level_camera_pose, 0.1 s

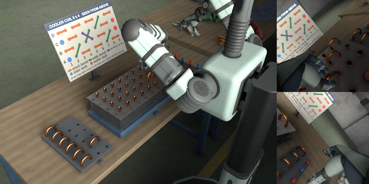R 276 723 1435, -1 100 0, -76 0 65, 81, tips 13 -10 103, 18 89 104, 3 90 105, -11 90 102. L 54 800 1178, 22 97 8, 72 -11 -69, 18, tips 13 -4 104, 17 -34 97, 4 -35 94, -8 -27 57. Base. Camera 1838, 0 63 78, 100 0 0
R569681609499600500424500565081t500500500i500500500m500500500r500500500 L513700544522597508572489431018t500500500i500500500m500500500r500500500 B500500500

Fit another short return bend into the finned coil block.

L512695542522597508572489431018m500499501
